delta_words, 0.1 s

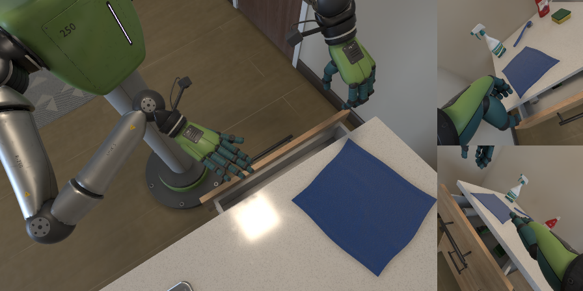R -83 626 257, 26 95 -17, 81 -31 -50, 28, tips 56 104 74, 26 140 102, 5 153 102, -17 144 97, -40 123 85. L 208 552 371, 0 100 1, -54 -1 84, 50, tips 15 -15 124, 21 -80 125, 4 -80 125, -12 -81 122, -27 -83 109. Camera 1623, -13 90 42, 99 14 0

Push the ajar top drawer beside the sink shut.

R right 1 down 37 away 38 tipnear 2 tipright 3 open 1t498500500i500502496m500499500r500500501l500500500 L right 6 down 10 near 15 tipnear 1 cw 5 open 1t500500500i500500500m500500500r500500500l500500500
